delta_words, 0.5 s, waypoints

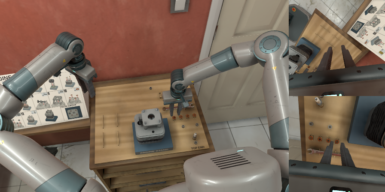R 115 946 577, 0 100 0, -99 0 -13, 25. L -267 733 561, 0 100 0, -81 0 59, 32. Base. Camera 1017, -3 81 59, 100 4 0

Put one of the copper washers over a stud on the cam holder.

R left 1 down 40 tipaway 0 L right 0 B500500500
